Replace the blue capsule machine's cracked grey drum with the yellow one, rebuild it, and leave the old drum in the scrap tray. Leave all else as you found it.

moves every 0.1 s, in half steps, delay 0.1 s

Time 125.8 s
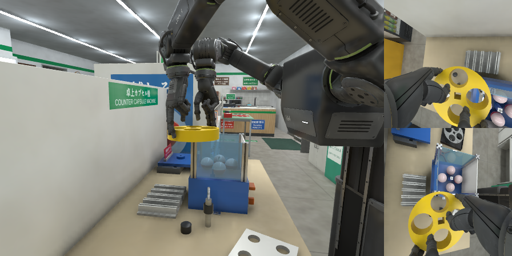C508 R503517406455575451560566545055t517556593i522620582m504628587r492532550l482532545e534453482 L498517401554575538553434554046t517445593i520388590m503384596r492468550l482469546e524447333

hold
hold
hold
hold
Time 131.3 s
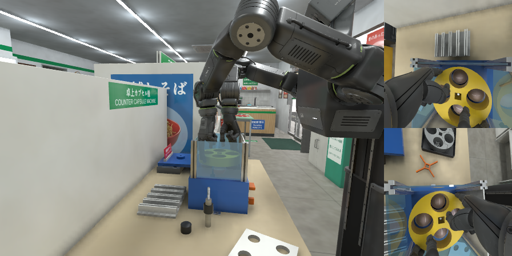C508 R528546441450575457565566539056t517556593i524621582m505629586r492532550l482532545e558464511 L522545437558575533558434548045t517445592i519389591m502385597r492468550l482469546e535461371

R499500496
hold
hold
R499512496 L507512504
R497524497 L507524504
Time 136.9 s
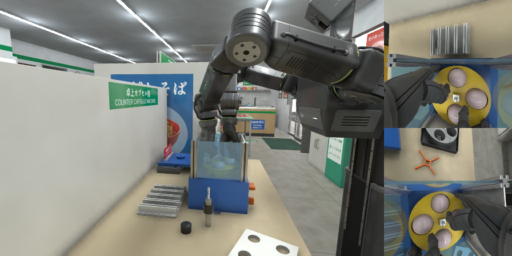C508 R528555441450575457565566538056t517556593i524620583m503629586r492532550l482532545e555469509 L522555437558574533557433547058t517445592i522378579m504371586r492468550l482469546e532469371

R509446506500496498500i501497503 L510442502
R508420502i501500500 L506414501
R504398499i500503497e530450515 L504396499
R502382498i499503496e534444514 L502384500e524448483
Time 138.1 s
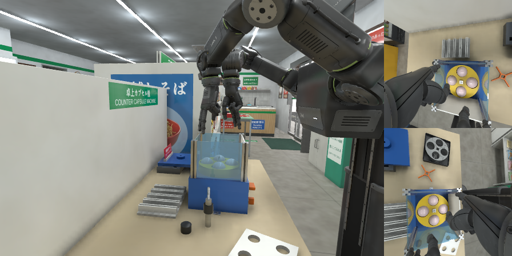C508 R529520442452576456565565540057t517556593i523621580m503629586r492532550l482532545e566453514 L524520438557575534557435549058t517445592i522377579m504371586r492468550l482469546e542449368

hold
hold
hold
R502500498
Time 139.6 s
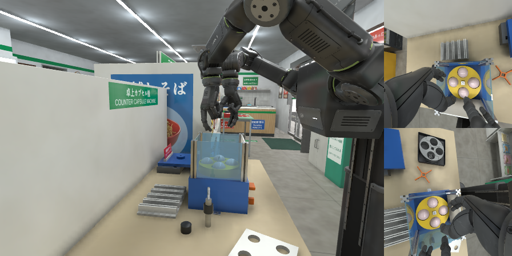C508 R529520447449576460571563531046t513522604i520580604m505581606r492533554l482532549e568454518 L524520435557577529565436541054t513478604i518411603m504412605r490457591l482463581e542449364

R505500587488564479500 L498504436513562523500i500508500m500510500e515510421
R504504583488564479500r500501501 L498502436513564523500i500506500m500507500e518514418
R503508580486564479500 L498504434513564523500m500505500e521520416
R502516574486564479500r500500501 L500502436513564523500t500499500i500501500m499500500e523528415
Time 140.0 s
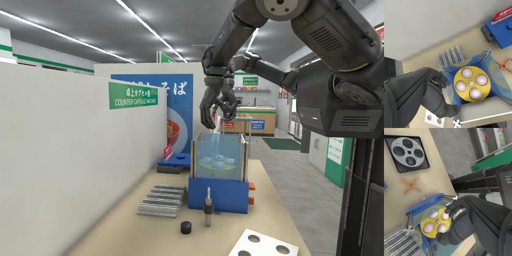C508 R529520462446580473583555498044t513511604i519568605m505568605r492534555l482532550e576457529 L523521424555582515582444510047t512489604i518430605m504428605r489432602l477431592e545451350

R501522570486564479500 L500504434513564523500t501494500i500502500m499500500e528532412
R502532564488564479500 L500504434515564524500t500500501i500501500m500503500
R502538558488564479500 L498504434513564523500
R501548551488564479500e525530528 L498504434513562523500t500503500
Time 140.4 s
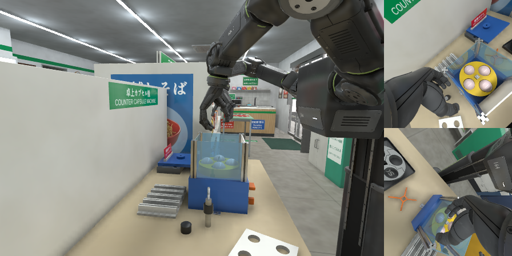C508 R529524474449585486582543462044t513511604i519568605m505568605r492534556l482532550e583462538 L522522413546589503586457473042t513486604i518432605m503430605r489432602l477430592e549456335

R500554547486564479500e521540527 L500504434513562523500
R499562541486564479500e517548526 L500504434513562523500
R500570535486564479500e515554526 L500504434513564523500
R501578531488564479500e513558523 L501504433513564523500
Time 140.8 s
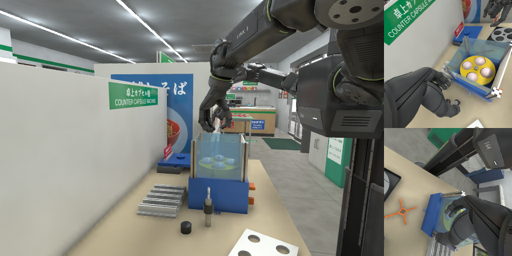C508 R529533483458590497566529431044t513511604i519568605m505568605r492534556l482532550e587469543 L521523402533594496575472440044t512489604i518432605m504432605r489432602l477430592e556465321

R502582529488562479500e510558519 L501504433513564523500
R500584527488562479500 L501504433513564523500
R499584522486564480500e508554512 L501504433513564523500
R500586520486564480500e506552510 L500504434513564523500
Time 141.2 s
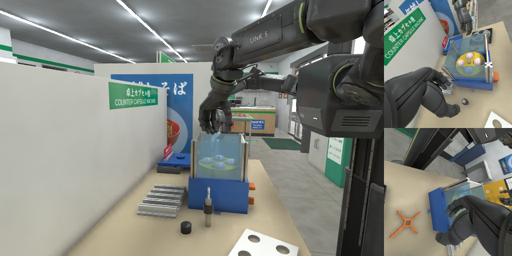C508 R529547488470595504539516409044t513511604i519568605m505568605r492534556l482532550e589478546 L521524390517598495550486415044t512489604i518432605m504432605r489432602l477430592e566474311

R500588518486564480500e505544507 L500504436512560521500
R501588515488564481500e501544504 L499502451510548519500
R499588512488564481500e498546502 L500502465507534514500
R498586510488562481500 L502500482
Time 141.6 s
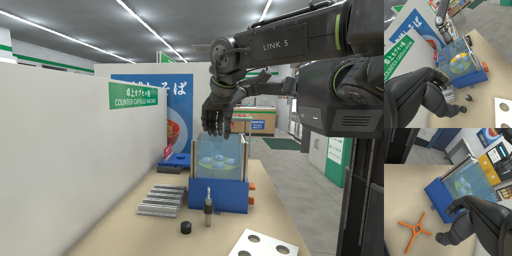C508 R529562492484599505503506400044t513511604i519568605m505568605r492534556l482532550e590486548 L520524380503600499519498402044t513489604i518432605m504432605r489432602l477430592e573481305

R498582508488560481500 L502500492
R499568504489548485500 L502498498500502500500
R502550502492536488500
R502528500495520495500
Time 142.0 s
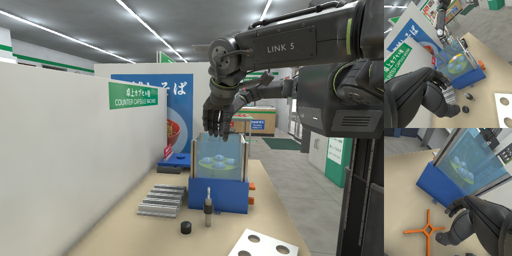C508 R529576493497600502469501405044t513511604i519568605m505568605r492534556l482532550e589493547 L520525377500600500511500401044t513489604i518432605m504432605r489432602l477430592e575482304

R502512500498510498500
hold
hold
hold
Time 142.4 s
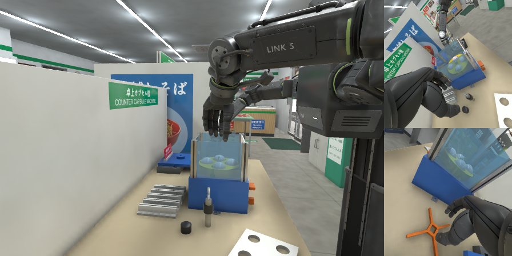C508 R529580493500600500460500408044t513511604i519568605m505568605r492534556l482532550e589495547 L520525377500600500511500401044t513489604i518432605m504432605r489432602l477430592e575482304

R502522500
R500546502500502500500
R500566502
R500566502
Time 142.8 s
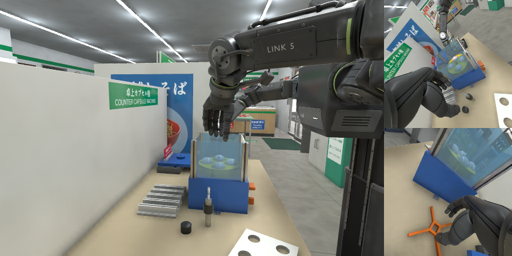C508 R529585493500600500460500408044t513511604i519568605m505568605r492534556l482532550e588496547 L520525377500600500511500401044t513489604i518432605m504432605r489432602l477430592e574482304

R500556500
R502542500e486524489
R502524498
hold
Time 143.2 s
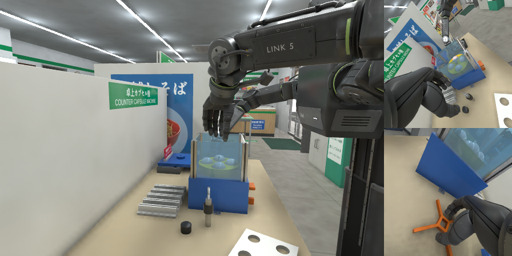C508 R529594493500600500460500409044t513511604i519568605m505568605r492534556l482532550e585503545 L520525377500600500511500401044t513489604i518432605m504432605r489432602l477430592e574482304

hold
R502500500
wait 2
Rt500505500i500495500m500495500
hold
Ri500495500m500495500
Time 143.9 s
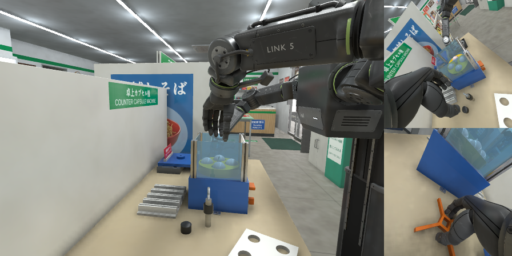C508 R529595493500600500460500409042t513512604i519567605m505566605r492534556l482532550e585503544 L520525377500600500511500401044t513489604i518432605m504432605r489432602l477430592e574482304

Rt500504500i500496500m500495500
Rt499504500i500496500m500495500
Ri500496500m500495500
Rt500504500i500496500m500495500
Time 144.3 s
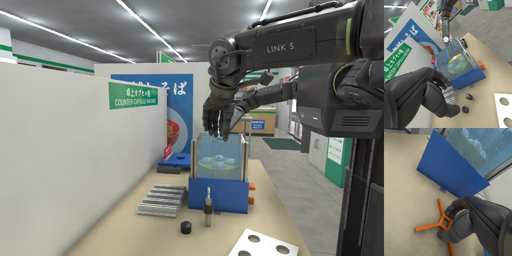C508 R529595493500600500460500409030t513517604i519560605m505560605r492534556l482532550e585503544 L520525377500600500511500401044t513489604i518432605m504432605r489432602l477430592e574482304

Rt500504500i500496500m500495500
Rt500499500i500496500m501500500
Rt500504499i500499500m500498499
Rt501511497i500497499m500495498r500500498l500501499
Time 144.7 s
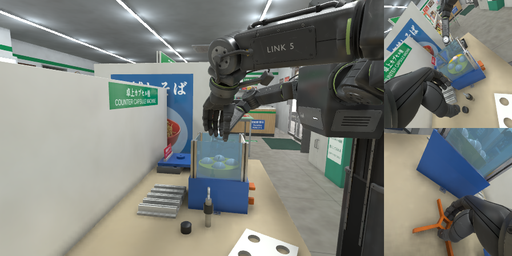C508 R529595493500600500460500409026t512518605i520557605m505556606r492534556l482532550e585503544 L520525377500600500511500401044t513489604i518432605m504432605r489432602l477430592e574482304

Rt502518495i499495498m499492497l500500498
R500484498t502519495i499493498m499491497r500500497
R501460496i499492498l501500498
R500428490500498500500t501517496r500500498l501500498
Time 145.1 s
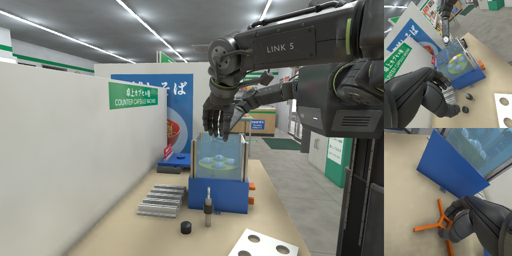C508 R529594493500600500460500409023t513521604i519557605m505556605r492534553l482533548e585503544 L520525377500600500511500401044t513489604i518432605m504432605r489432602l477430592e574482304

R501398484500494500500r500500498
R501376476500492500500r500500498l500500498
R502366472500492500500
R502362472500492500500m500490496r500500498l500500498
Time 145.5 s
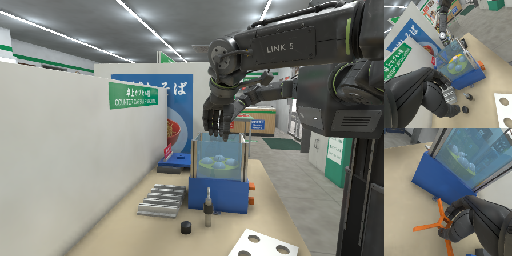C508 R529580491500600500462500408023t513521604i519557605m505556605r492533551l483533546e587495546 L520525377500600500511500401044t513489604i518432605m504432605r489432602l477430592e574482304

R500362471500492500500
R500362471500490500500
R500364471498490500500r500501499l500501499
R501366466498490498500e497452493
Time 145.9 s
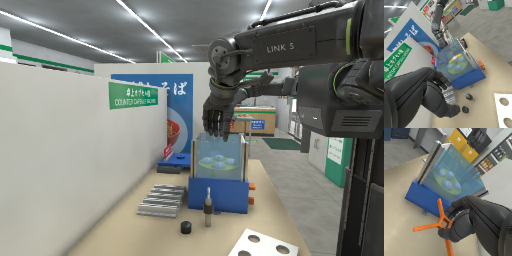C508 R528556486499600500466500406023t513521604i519557605m505556605r492533549l482533544e591486548 L520525377500600500511500401044t513489604i518432605m504432605r489432602l477430592e574482304

R501368459498490498500e488446487
R501384439500490498500
R499412412500490500500m500491497r499501499l500501499
R497444385500490500500
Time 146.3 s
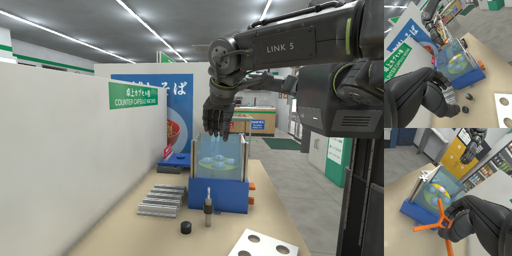C508 R528534479500600500472500404023t513521604i519556605m505556605r492534548l482534544e590477547 L520525377500600500511500401044t513489604i518432605m504432605r489432602l477430592e574482304

R496472370500490500500e417460439
R497494364498492500500e412464427
R498508362498492500500t500517495r500501499e411470419
R499534377498490502500e415490420
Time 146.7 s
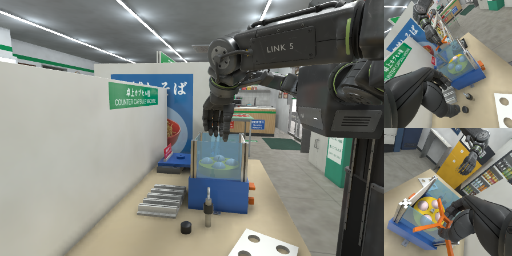C508 R527527459500600501477501403023t513521604i519556605m506556605r491535548l482535543e578470537 L520525377500600500511500401044t513489604i518432605m504432605r489432602l477430592e574482304

R501570404498490502500e425516430
R501594439498490502500e441536450
R503598470498492502500e458546468
R502582490
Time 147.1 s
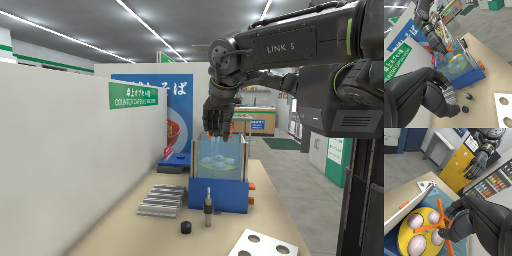C508 R527536441500600500483500402023t512521604i519556605m506556605r491536547l482535543e565470525 L520525377500600500511500401044t513489604i518432605m504432605r489432602l477430592e574483304

R502562500
R503544503
R504536501
R502532500
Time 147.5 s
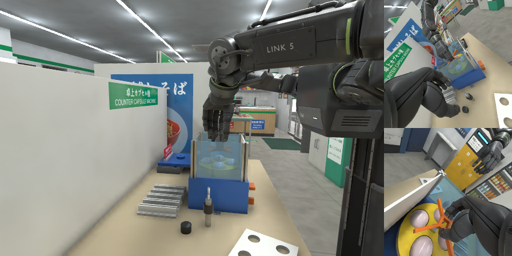C508 R527548440500600500485500401023t512521604i519556605m506556605r491536547l482535543e561476523 L520525377500600500511500401044t513489604i518432605m504432605r489432602l477430592e575482304

R502532500
R502526502
Rt502517495m499490496
hold
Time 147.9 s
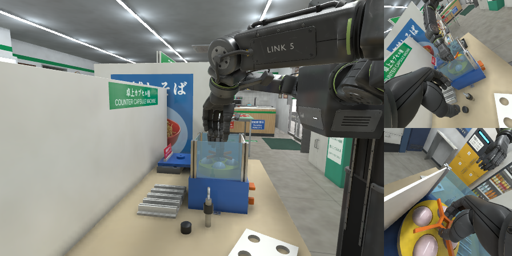C508 R527554439500600499485499401023t512521604i519556605m506556605r491536547l482535543e560479522 L520525377500600500511500401044t513489604i518432605m504432605r489432602l477430592e575482304

hold
hold
hold
hold
R502498502
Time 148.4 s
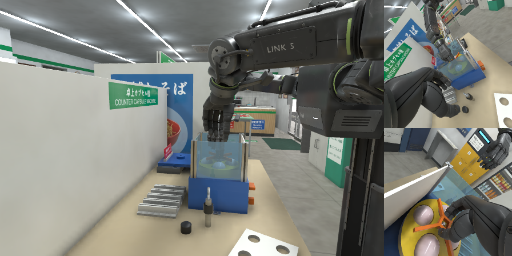C508 R527555439500600499485499401023t513521604i519556605m505556605r491536547l482535543e560480522 L520525377500600500511500401044t513489604i518432605m504432605r489432602l477430592e575482304

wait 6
R502502500500496500500
R502506498500494500500
R504508499
R504510501
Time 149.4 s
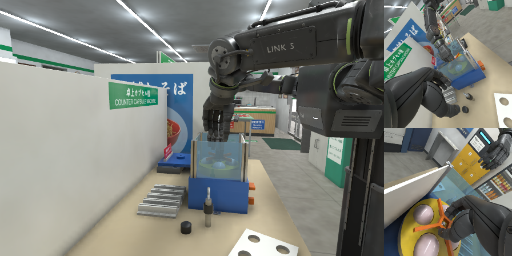C508 R527555439500600500487499401023t513521604i519556605m505556605r491536547l482535543e560481522 L520525377500600500511500401044t513489604i518432605m504432605r489432602l477430592e575482304

R504510501
R502510502
hold
R502504502
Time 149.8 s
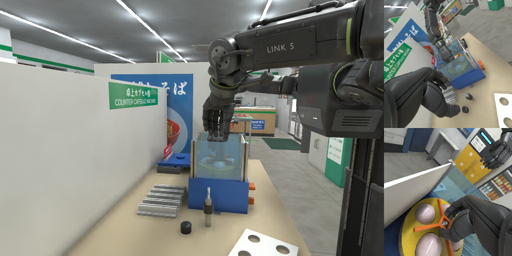C508 R527557439500600499487499401023t513521604i519556605m505556605r491536547l482535543e560482522 L520525377500600500511500401044t513489604i518432605m504432605r489432602l477430592e575482304

hold
R504500501
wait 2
R502504500
R502508500e497500495
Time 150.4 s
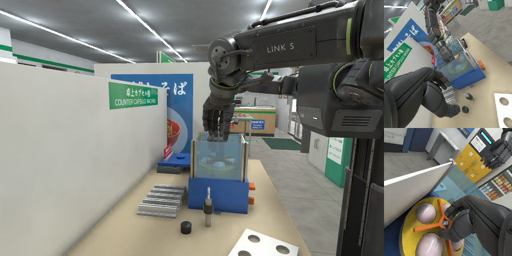C508 R527558439500600500487500401023t513521604i519556605m505556605r491536547l482535543e560482522 L520525377500600500511500401044t513489604i518432605m504432605r489432602l477430592e575482304

R502512502
R502512502
hold
hold
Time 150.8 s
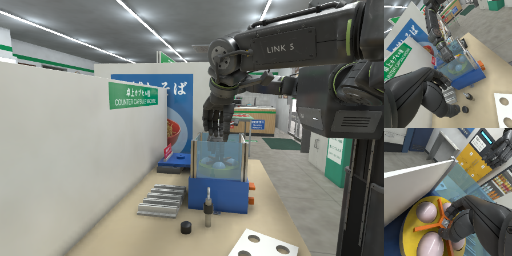C508 R527559439500600499487499401023t513521604i519556605m505556605r491536547l482535543e559483522 L520525377500600500511500401044t513489604i518432605m504432605r489432602l477430592e575483304

R504502501
R504502501500500500500
hold
hold
hold
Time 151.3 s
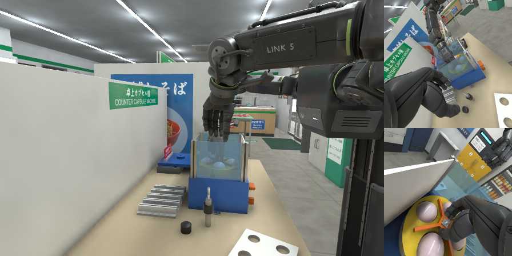C508 R527560439500600499487499401023t513521604i519556605m505556605r491536547l482535543e559483522 L520525377500600500511500401044t513489604i518432605m504432605r489432602l477430592e574483304

R504500501t500509498i500496499m500496498 L500520510
Rt500501500i500499500m500499500 L495542521
Rt500499500i500501500m500501500 L490574535
R502496500t500499500i500502500m500502500 L486592544e454498525
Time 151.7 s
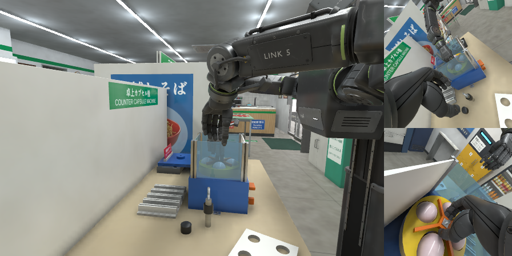C508 R527560439500600499487499401025t513520604i519557605m505556605r491536547l482535543e559483522 L519529379500600500511500401044t513489604i518432605m504432605r489432602l477430592e573483305

R502480502t500498500i500502500m500503500 L485606550
R504462501t500497500i500503500m500504500 L486610552
R504444501t500492500i500508500m500510500r500500502l500500502 L486610552
R504434501500504500500t500487500i500513500m500514500r500499503l500499503 L487604550500500502500
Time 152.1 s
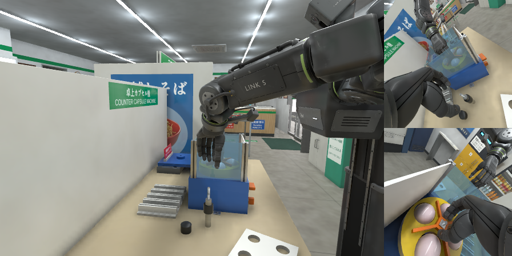C508 R527556439500600499487499401031t513517604i519560605m505560605r491536547l482535543e560481522 L516547387501600500511500401044t513489604i518432605m504432605r489432602l477430592e565483309

R501416506500516500500t500488500i500512500m500513500r500499506l500498505e520442511 L491586543e447518546
R497398514500530500500i500508500r500499505e532420511 L493564531e458514534
R489386530500544500500t500497500r500500503l500500503e547408519 L496536518
R481388551500554500500r500500502l501500501e559416527 L500516508
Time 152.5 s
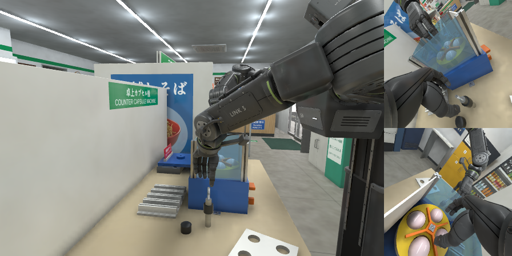C508 R526541441500600499477499403057t513504604i519574605m505574605r492534553l481533548e563472524 L514561394501600500511500401044t513489604i518432605m504432605r489432602l477430592e555486316

R469406577500558500500l501500501e566436537
R460432600500558500500l501500501e567458541
R452460614500552500500r500500501l500500501
R449482622500548500500l500500501e550516550
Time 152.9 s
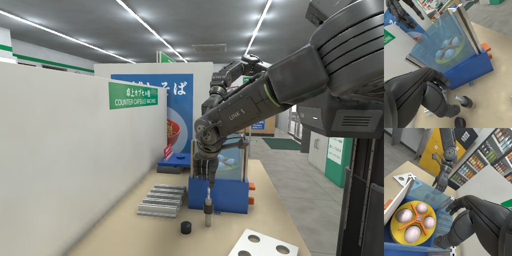C508 R521526454499600499446499416058t513504605i519574605m505575605r492534554l482533549e574460529 L514562394500600500511500401044t513489604i518432605m504432605r489432602l477430592e554487317

R448498626500546500500r500499501e543534548
R448512626500546500500e535546547
R450524626502546500500e529544537
R449536622502546500500e521552533
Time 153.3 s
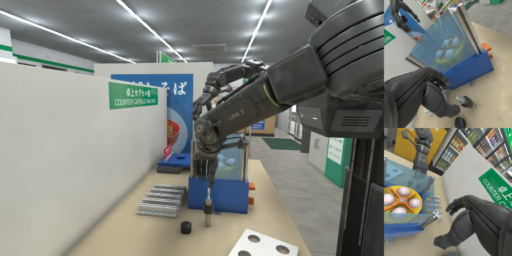C508 R511526474499600499426499433058t513504605i519574605m505575605r492534556l482533550e582464538 L514562394500600500511500401044t513489604i518432605m504432605r489432602l477430592e554487317

R451548618502548498500
R452558614502548498500
R455568611502546500500e499546512
R456578605502544500500e494550509
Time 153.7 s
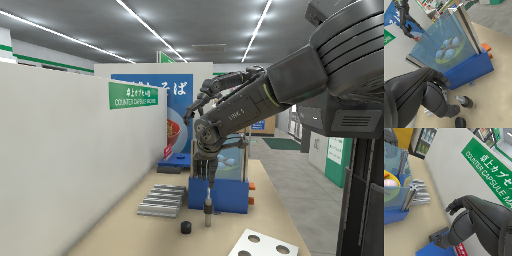C508 R502534494500600499410500456058t513504605i519574605m505575605r492533556l482533550e585471543 L514562395500600500511500401044t513489604i518432605m504432605r489432602l477430592e554487317

R457584601502544500500e487548503
R458588599502544500500
R460590598502544500500e479552495
R460590596502544500500
